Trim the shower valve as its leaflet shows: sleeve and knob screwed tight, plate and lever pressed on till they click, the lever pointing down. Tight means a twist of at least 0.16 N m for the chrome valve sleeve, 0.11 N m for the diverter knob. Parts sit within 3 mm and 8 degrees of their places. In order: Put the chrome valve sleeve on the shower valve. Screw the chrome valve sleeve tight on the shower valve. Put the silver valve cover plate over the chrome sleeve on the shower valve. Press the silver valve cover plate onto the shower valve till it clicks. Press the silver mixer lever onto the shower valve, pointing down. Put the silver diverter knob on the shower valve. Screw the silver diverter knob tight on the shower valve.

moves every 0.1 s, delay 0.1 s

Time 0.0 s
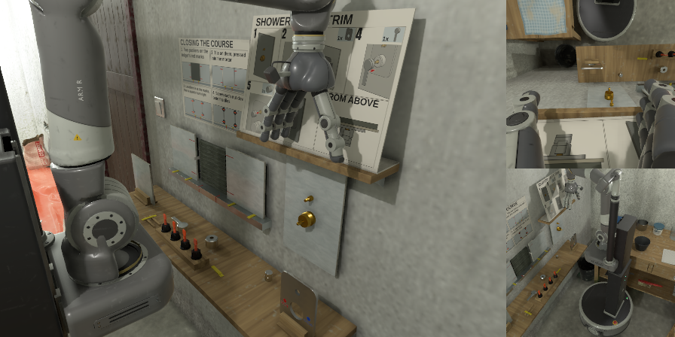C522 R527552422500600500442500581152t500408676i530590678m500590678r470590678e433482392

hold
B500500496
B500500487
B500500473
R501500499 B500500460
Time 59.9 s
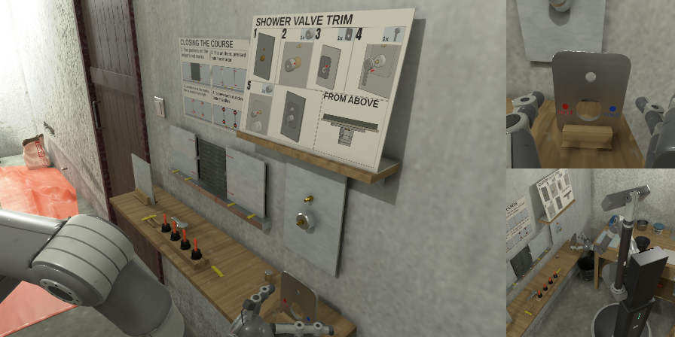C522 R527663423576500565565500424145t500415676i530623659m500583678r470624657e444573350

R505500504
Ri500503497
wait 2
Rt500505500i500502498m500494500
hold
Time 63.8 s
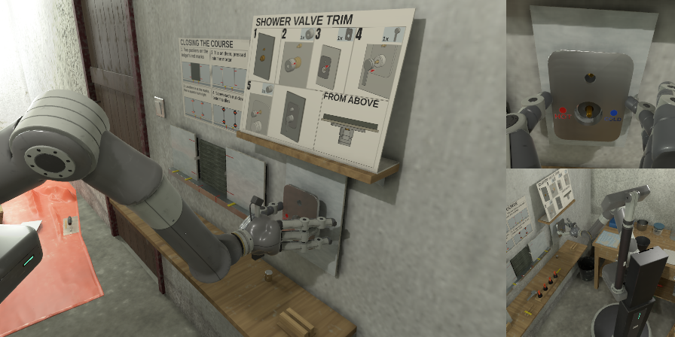C522 R531613451576500565565500424113t500428676i530608670m500564678r470596676e436533365

hold
hold
R500500500501500499500
R501500500501500498500
R503500501501499498500
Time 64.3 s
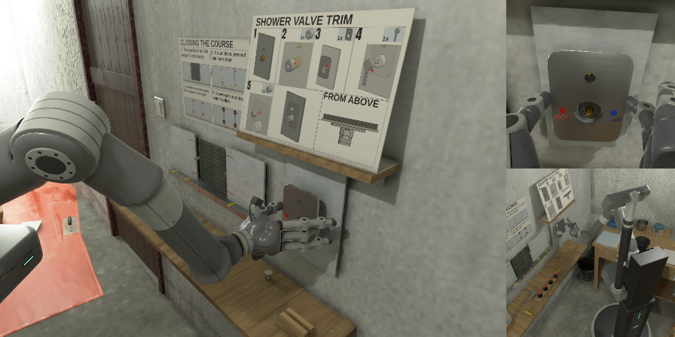C522 R531613451576499565565500424113t500428676i530608670m500564678r470596676e436534365

R504499502501499499500e502503504
R504500503
R504499504
R504499503
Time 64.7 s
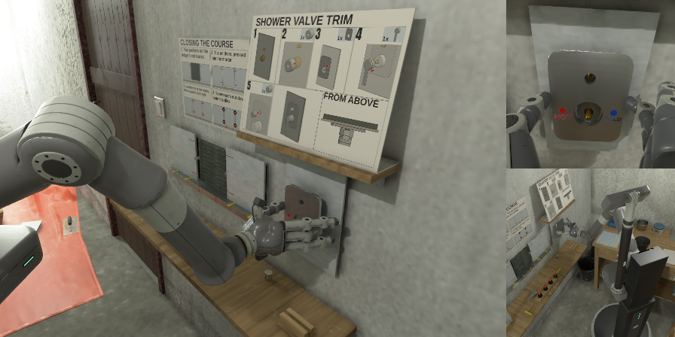C522 R533613452575497566566500425113t500428676i530608670m500564678r470596676e437536366

R504499503
R504500504
R504500504
R504500503
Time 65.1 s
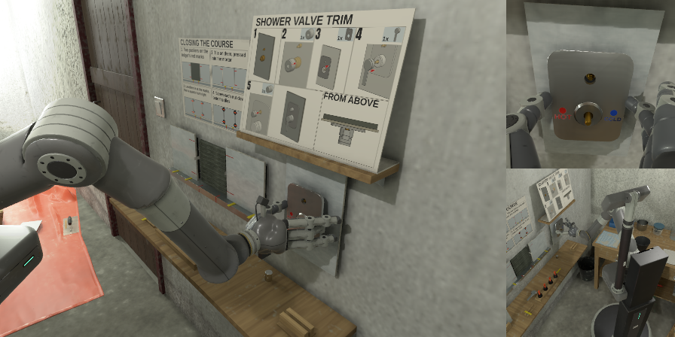C522 R534613453575497566566500425113t500428676i530608670m500564678r470596676e438536367

R504499503
R504499504
R504499504
R503499503
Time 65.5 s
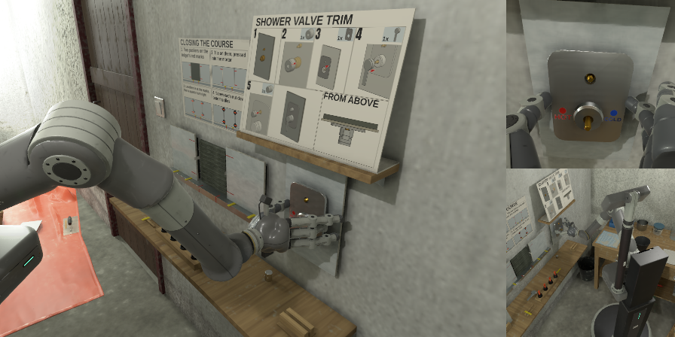C522 R536613455575498566566500425113t500428676i530608670m500564678r470596676e439537368

R502499502
hold
hold
R500500500t500521501m500469498r500499500
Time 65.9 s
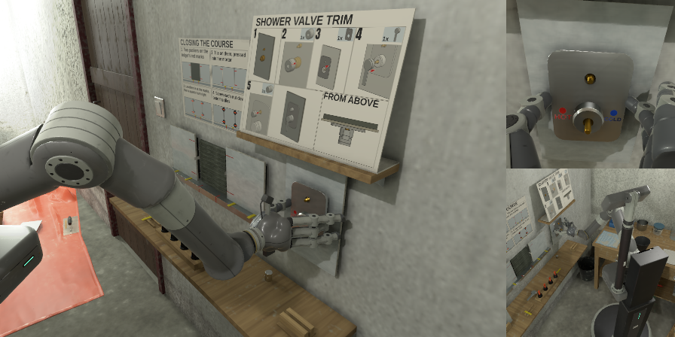C522 R537613456575498566566500424113t500428676i530608670m500564678r470596676e439538369

Rt500507501m500489501
Rt500499500m500501500r500501500
Rt500498500m500502500r500501500
Rt500497500m500503500
R499500499500500501500
R495502497
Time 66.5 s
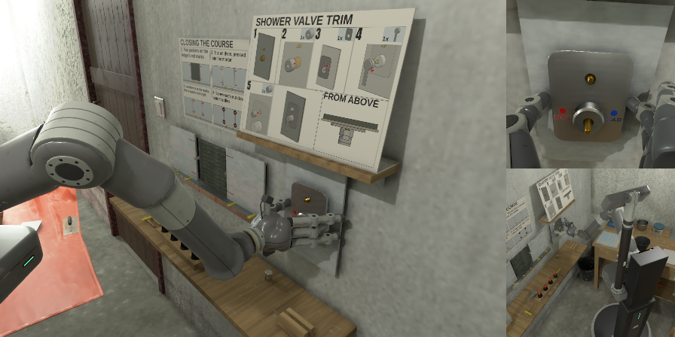C522 R537613456575497566566500425119t500425676i530608670m500567678r470596676e439538369

R491505494499501501500i500505497m500505500r500508496
R490506492t500501500i500508494m500506500r500516491
R491505493499500501500i500507495r500517490
R494504496t500500501r500515490
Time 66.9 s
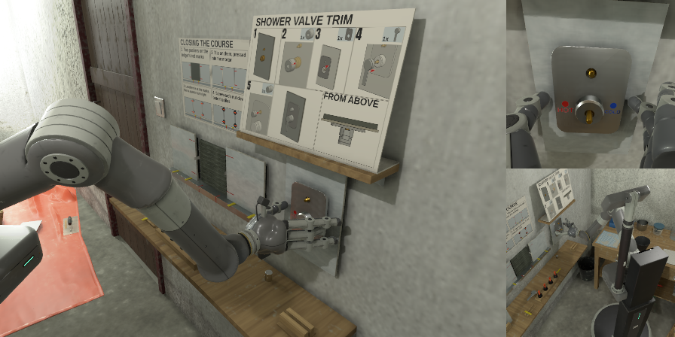C522 R534615454576499565565500424125t500424676i530610669m500572678r470603673e438537368

R498501499i500511491r500513490
Rt500499500r500510492
Ri500509492r500507494
Rt500503500m500497500r500504496
